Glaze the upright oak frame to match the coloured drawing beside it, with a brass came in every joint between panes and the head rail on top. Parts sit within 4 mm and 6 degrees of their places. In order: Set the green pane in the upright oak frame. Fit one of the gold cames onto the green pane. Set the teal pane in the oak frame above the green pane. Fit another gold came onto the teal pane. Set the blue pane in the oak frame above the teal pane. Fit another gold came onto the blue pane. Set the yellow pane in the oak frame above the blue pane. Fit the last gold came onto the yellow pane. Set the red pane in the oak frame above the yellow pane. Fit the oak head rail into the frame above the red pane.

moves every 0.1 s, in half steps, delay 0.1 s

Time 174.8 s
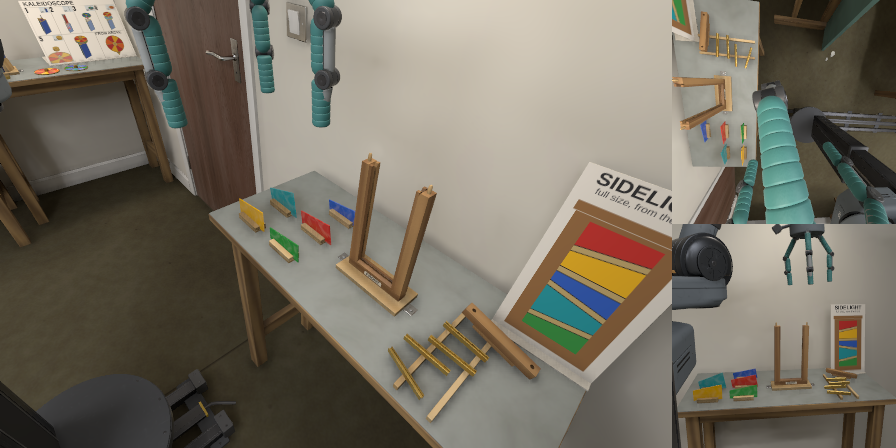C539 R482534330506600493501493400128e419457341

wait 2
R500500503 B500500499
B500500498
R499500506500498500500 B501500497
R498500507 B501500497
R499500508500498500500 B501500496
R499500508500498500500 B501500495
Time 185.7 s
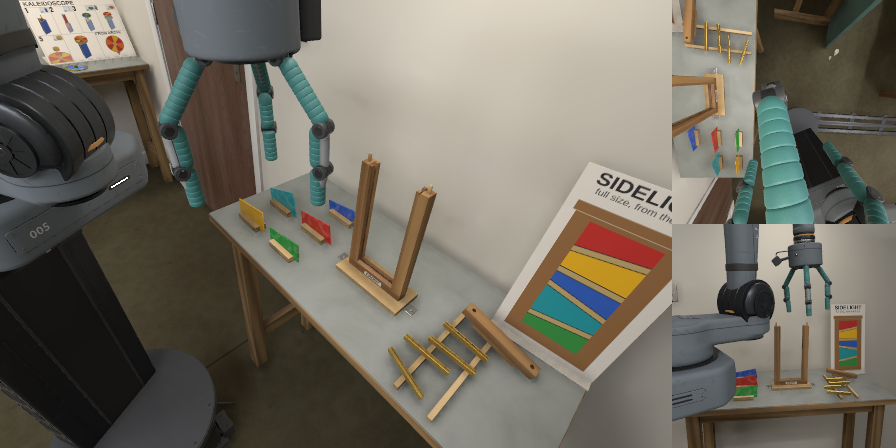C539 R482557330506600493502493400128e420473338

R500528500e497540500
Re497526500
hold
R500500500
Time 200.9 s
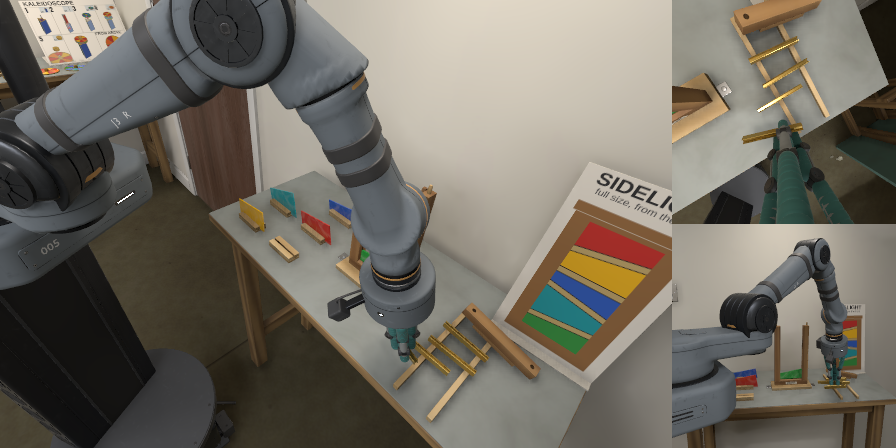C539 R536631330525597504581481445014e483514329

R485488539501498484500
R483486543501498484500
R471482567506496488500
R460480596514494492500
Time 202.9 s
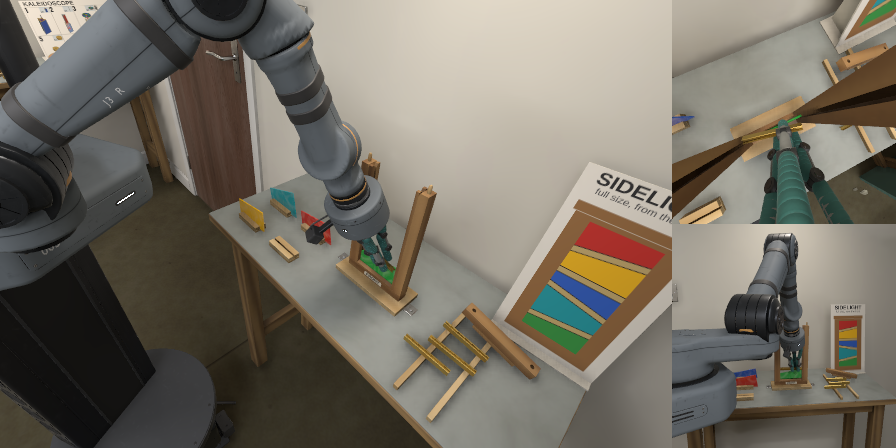C539 R531625373540590516583472452014e471510348

R506500501488472494500
R506502501489476496500
R503506500493486498500
R500510500
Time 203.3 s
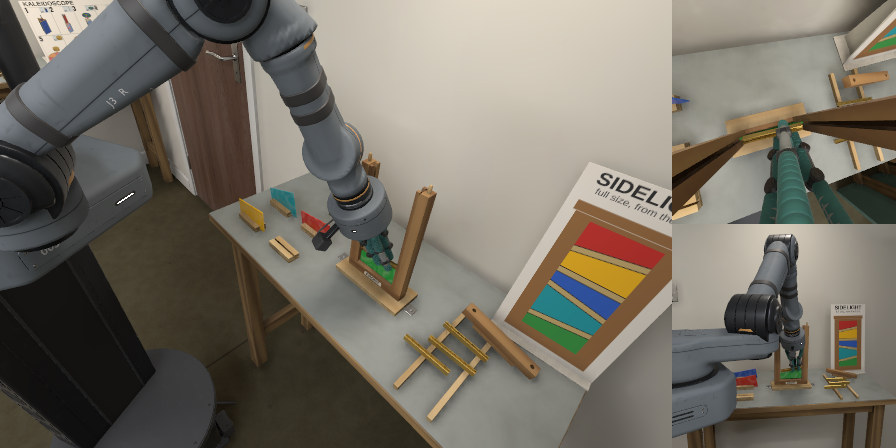C539 R533626373540590516589465471014e472510349

R501508502
R504504505
R506500505
R506500505
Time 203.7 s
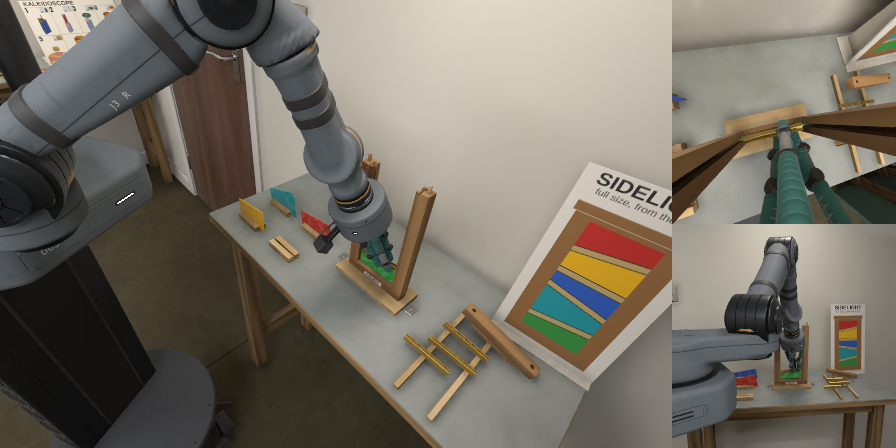C539 R533627374540590516589465472014e472512349

R504502505
R504504505
R502504503
hold
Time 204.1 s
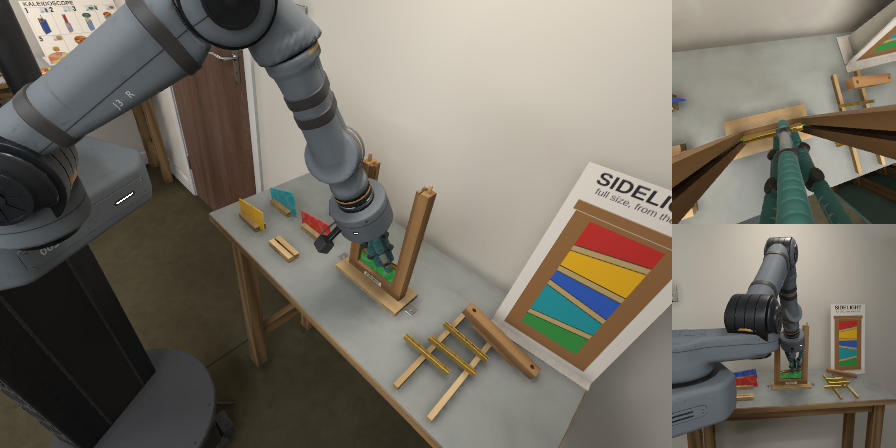C539 R533627374540590516589465471014e473512350

hold
R502502503
R501500502500498500513
hold
hold
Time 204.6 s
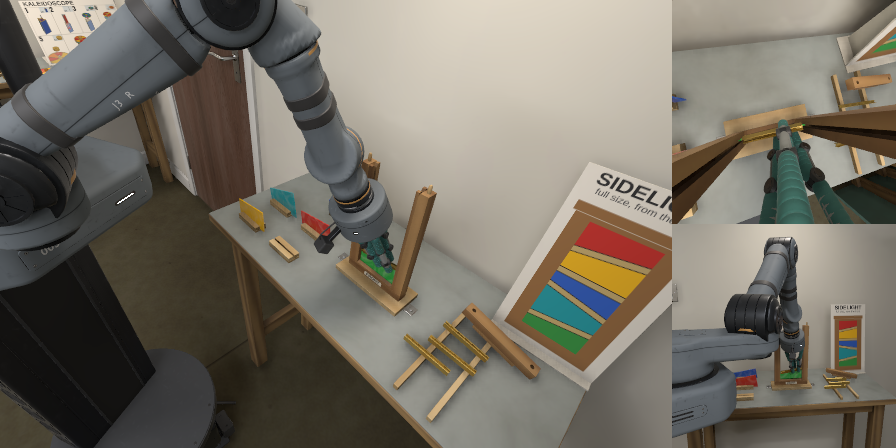C539 R533627374540590516589465472017e473512350

hold
hold
hold
R499498498
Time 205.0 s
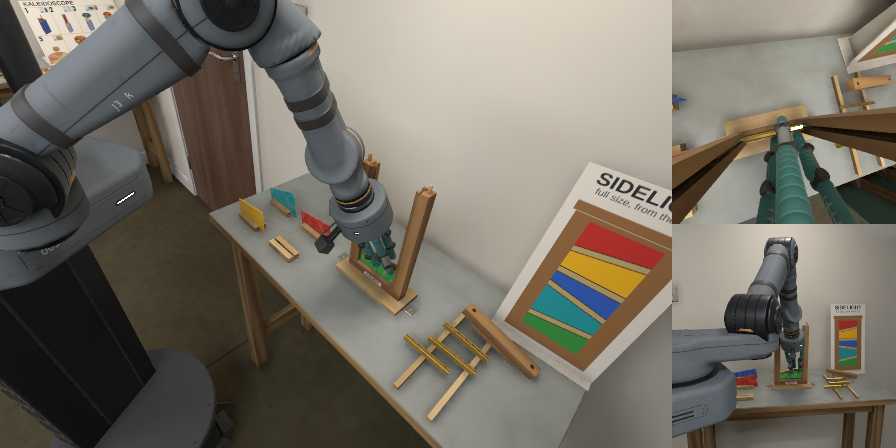C539 R533627374540590516589465472027e473512349

R496492498
R494488499
R498490501
R502494503
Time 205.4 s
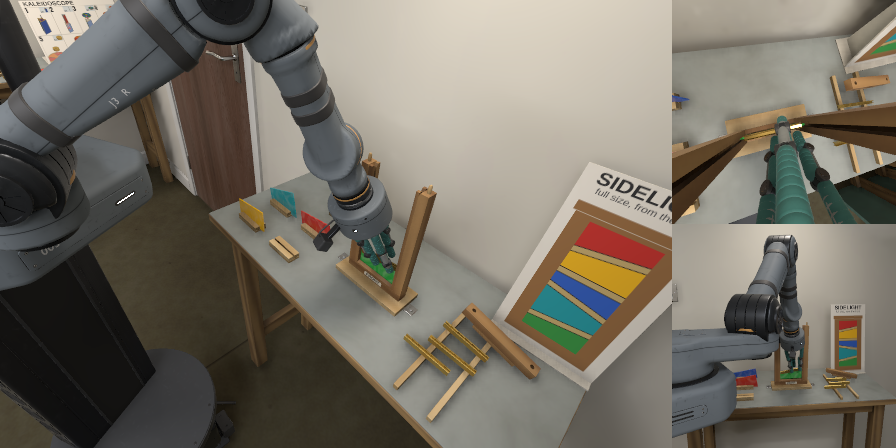C539 R533625374541590516589465472027e472511349

hold
hold
R494492495
R487486492
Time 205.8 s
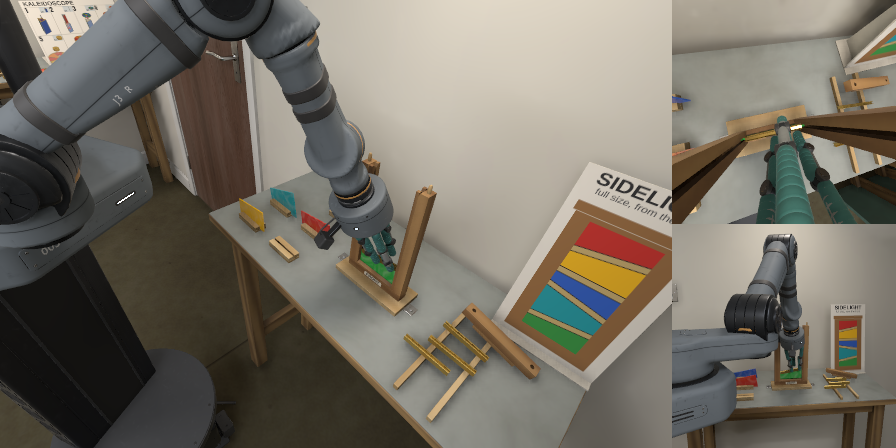C539 R533625374540590516589465472027e472510350

R491488494
hold
hold
hold
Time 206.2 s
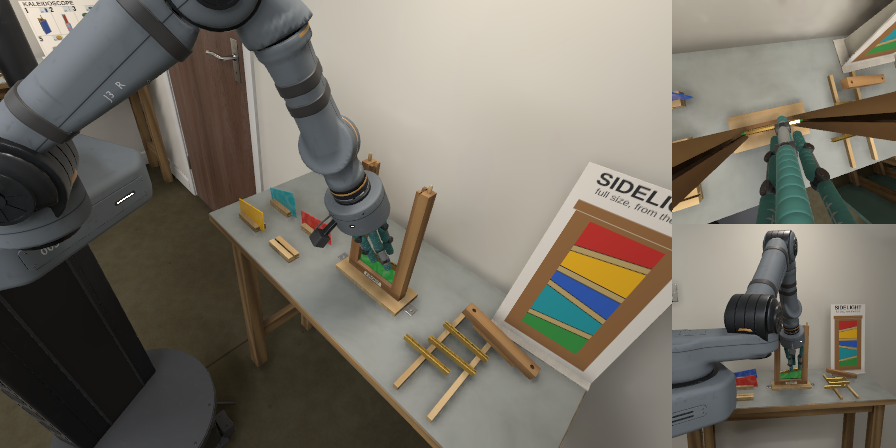C539 R531623373540590516589465472027e470508349

R478494497500500503500
R456488495498500504500
R452486499496500508500
R455488507494500515500
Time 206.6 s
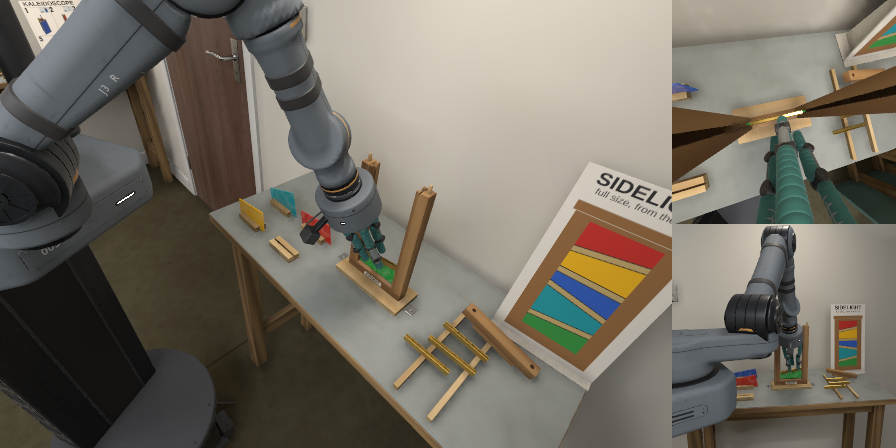C539 R525621373538591516590467472027e468505348

R457492510492500519500
R456494511492500519500
R450492513490502520503
R437488525489504526500e485480566
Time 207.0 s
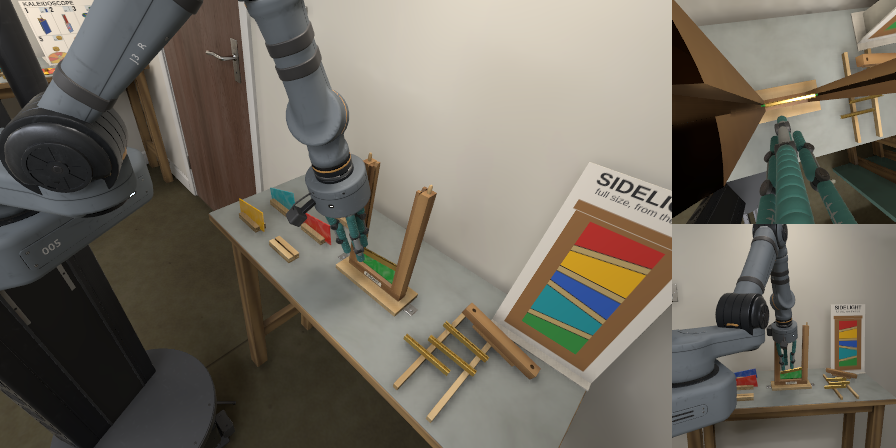C539 R516618375527596511594477474027e468497356

R423488538485506534500
R427486540484512535500
R434484552491538527500
R440486560496566518504
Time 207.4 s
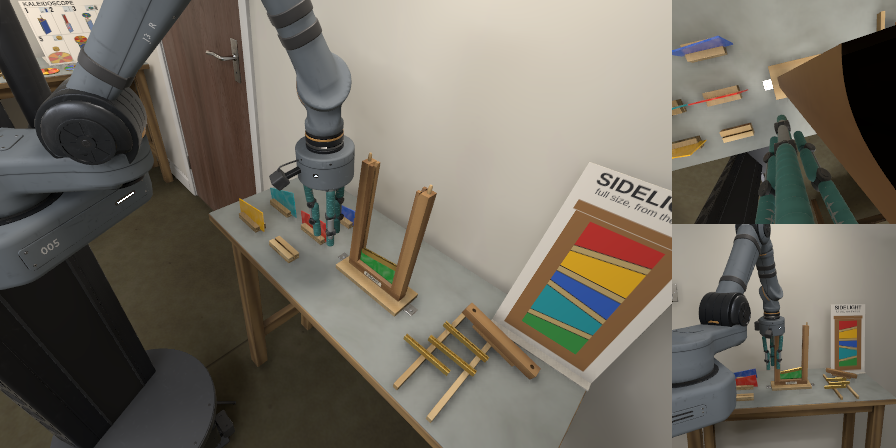C539 R501615383505600502594496467030e465494370

R449488561499580508500
R459492556500582503503
R466494551501582502500
R469494549501584502500
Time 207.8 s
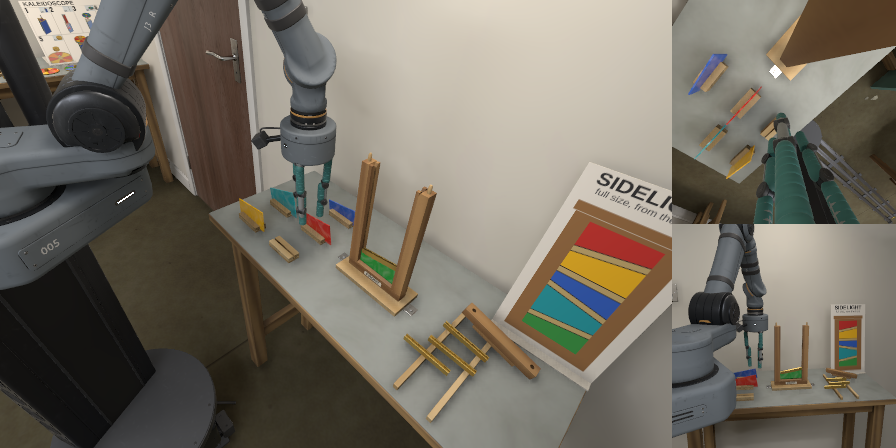C539 R491613396500600500560500420037e458492380

R471494547500584500500
R473496548500582500500
R475498547501582502500
R478498544500584500503
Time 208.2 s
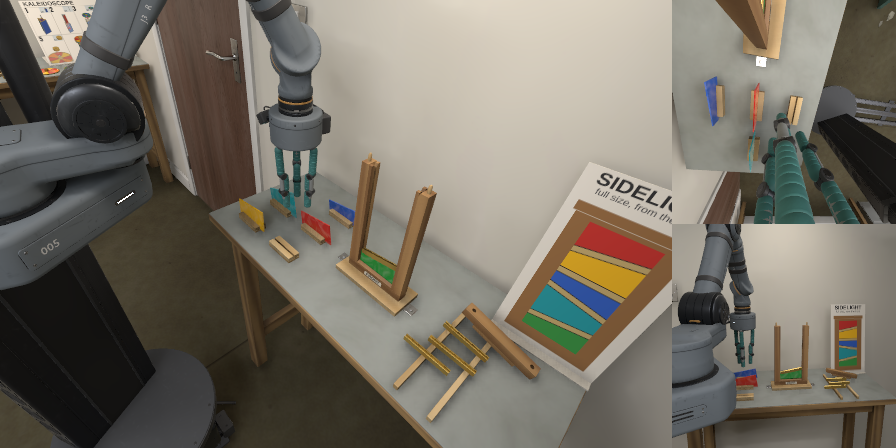C539 R484612406500600500501500400037e453491389

R479498546500584497500
R478498547500582497500
R478498547501582494500
R478500547498582491500
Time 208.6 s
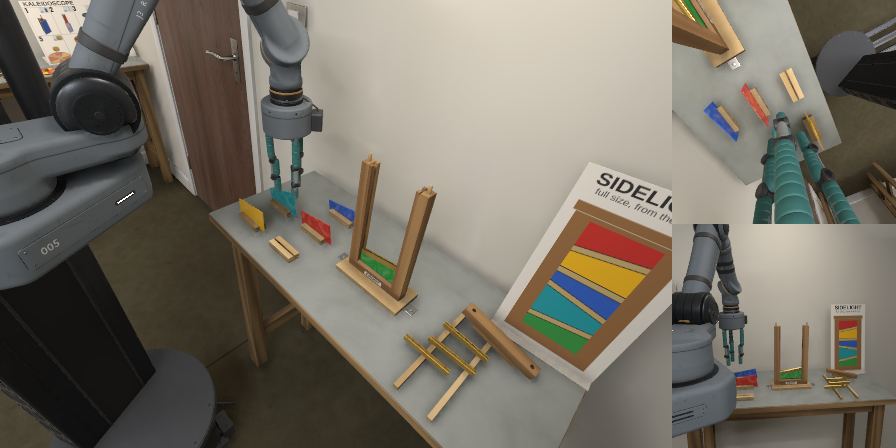C539 R479611416502600499441500419040e447491396

R476502548498582491500
R476502551497584490500
R475504554497582490500
R473508558498580487500
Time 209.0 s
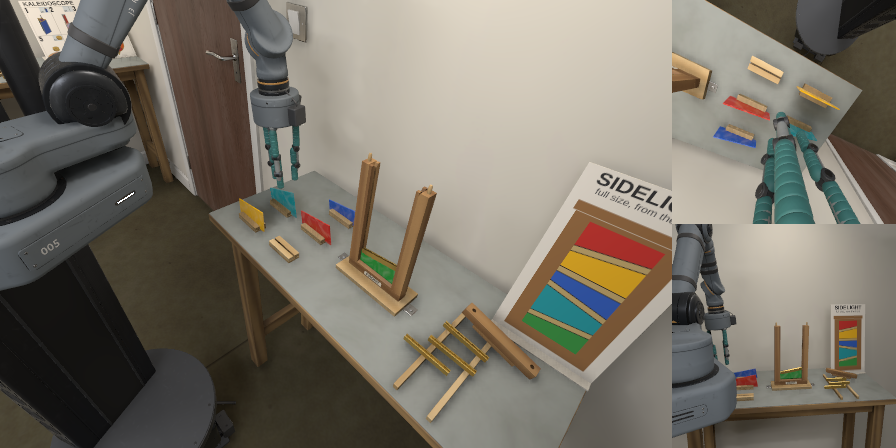C539 R474612427507600495405505469040e440493407

R470514563498580487500
R468520564499572488500
R471524552500548493500
R481522534501524494500
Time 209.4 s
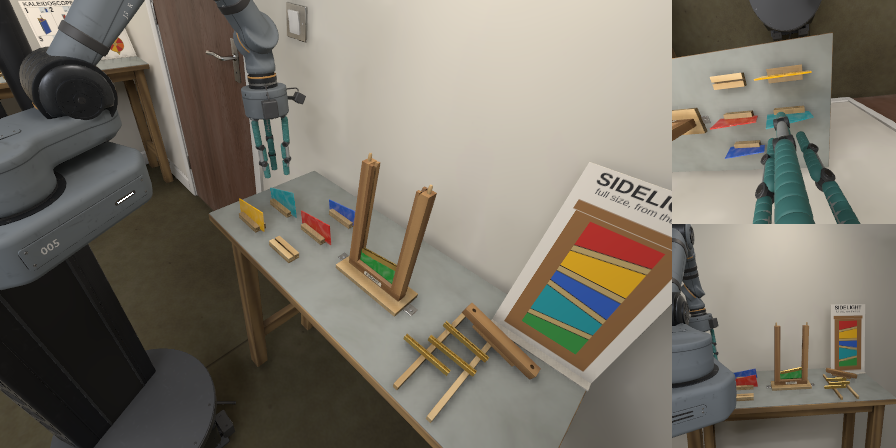C539 R468615440511599488404514523040e433498420

R490512517
hold
R500500500
hold
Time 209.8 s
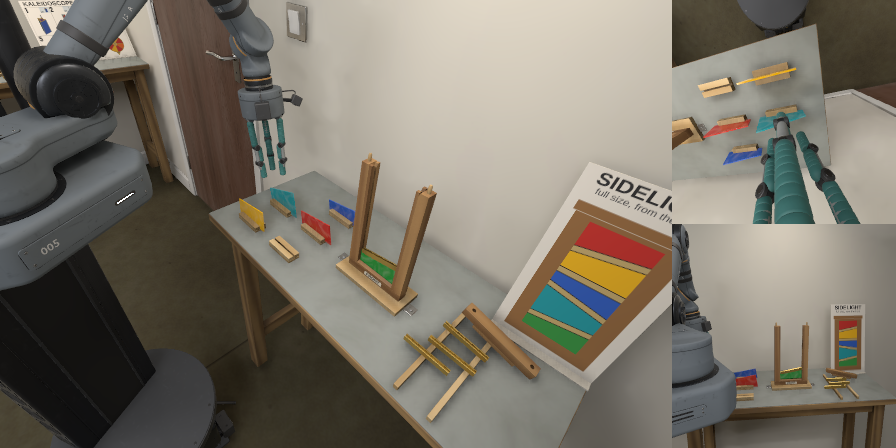C539 R466617444512598487406515530040e431501424

R504506499
R513524500
R521542502501498502500
R522550503
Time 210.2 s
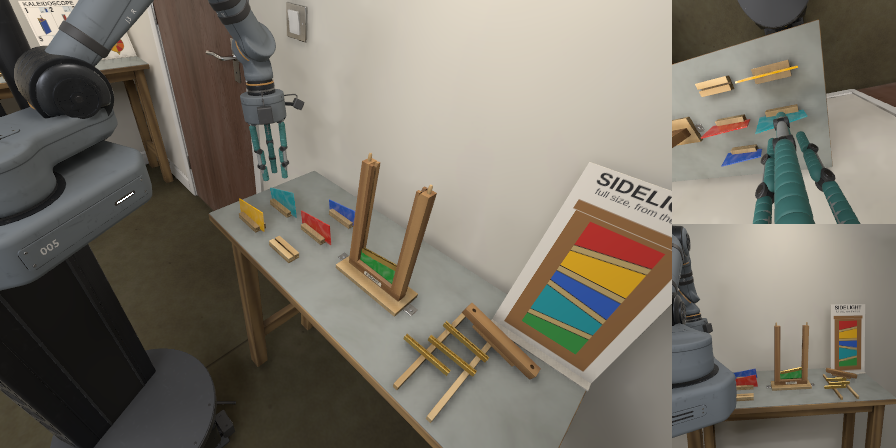C539 R468621443512598487406515529040e432502425

R518550501500498500500
R512542499
R506534495502500499467
R503520498502500499500
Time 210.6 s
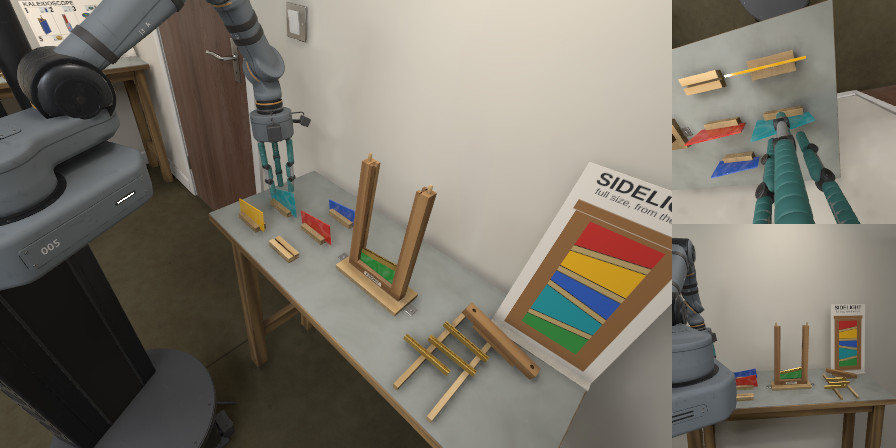C539 R471631444511599487405514528040e439510429

hold
R500500500
R500500500
hold
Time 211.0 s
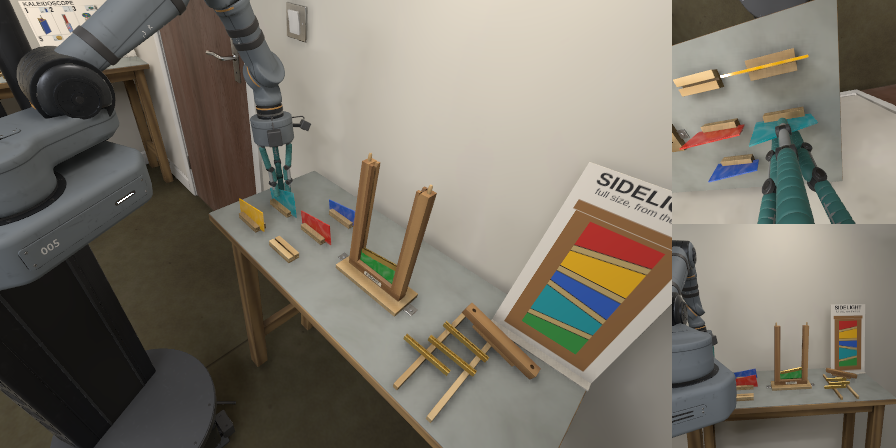C539 R471633443512599488405515528016e440511429

hold
hold
R499484498
R495464494
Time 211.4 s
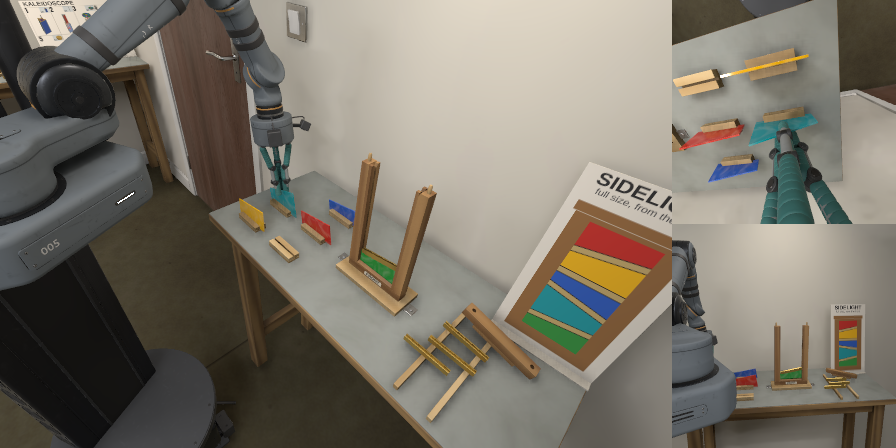C539 R471633443512599488405515528008e440511429

R490448480498496501500
R486434465500488503500
R491420449496466505500
R501410439494444509500
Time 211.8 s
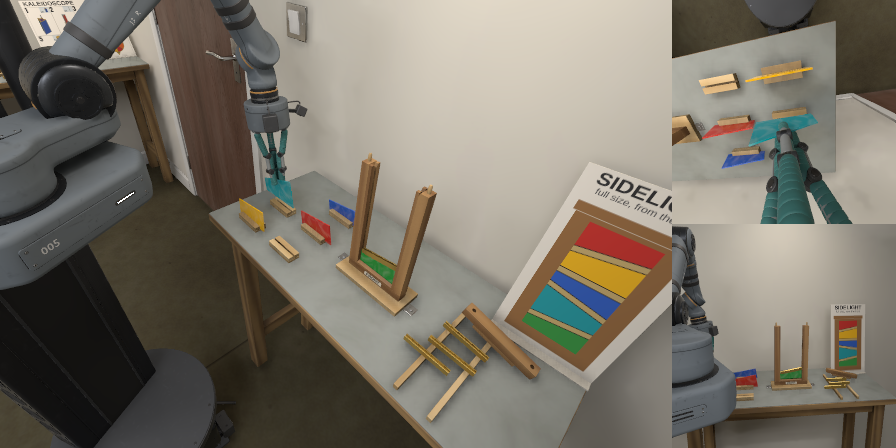C539 R469620438512599489403514521008e435502423

R512412436493430510500
R520420437494424512500
R527430439492422513500
R532438443494420512500
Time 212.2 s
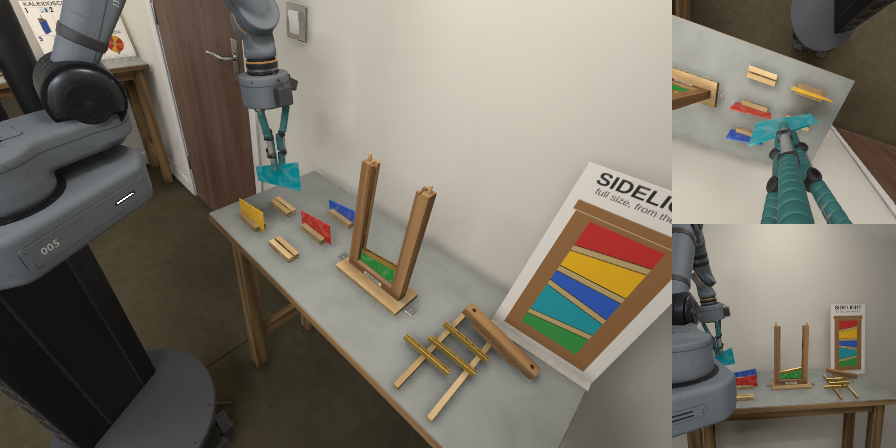C539 R472601424510599491405507469008e431489406

R536442448496420511500e503484445
R537446449496422511500
R537448452494422509500
R541452451496420508500
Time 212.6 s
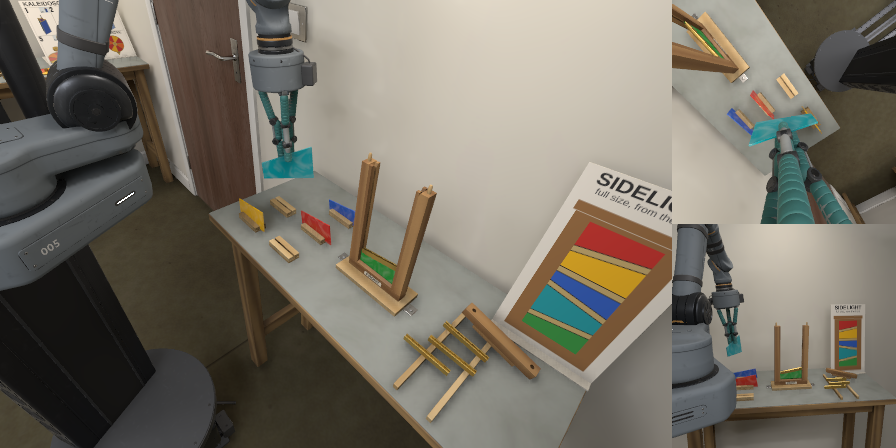C539 R480589413507599493439499420008e432485393

R544454452497420510500
R545454453497420510500
R546456455499420508500
R548458454500422507500
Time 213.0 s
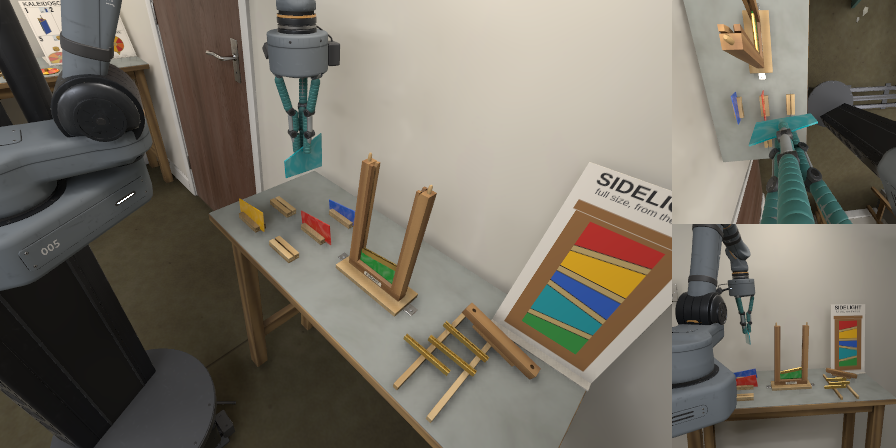C539 R489578403504600495496495400008e436484383

R552460453501422504500
R557458452501420504500
R561458451501420504500
R567460449501420504500
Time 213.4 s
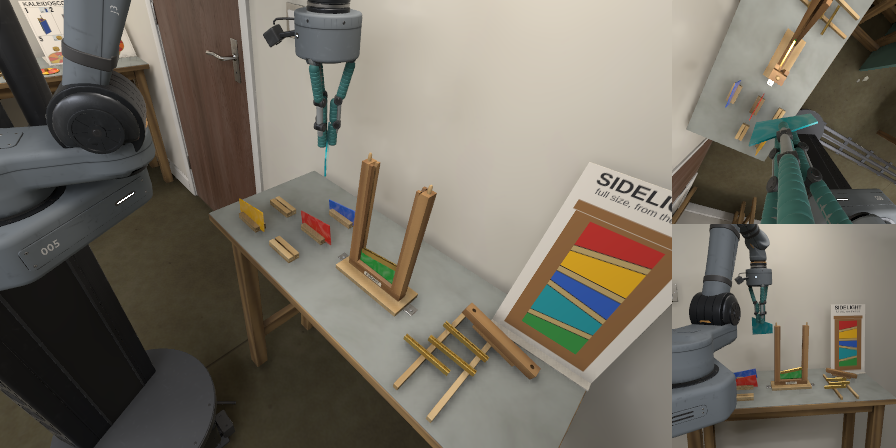C539 R501569392502600498553497415008e444484374

R577460446501422504500
R583460447502426503500
R583468454501442502500
R579476462500460500500
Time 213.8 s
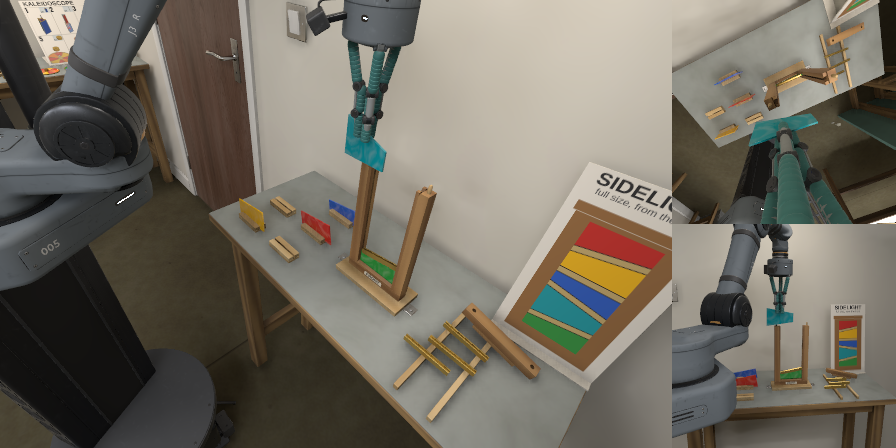C539 R518560381499600500590501457008e459490367

R566488478499478498500
R552498489499492498500
R532502499
R514502502
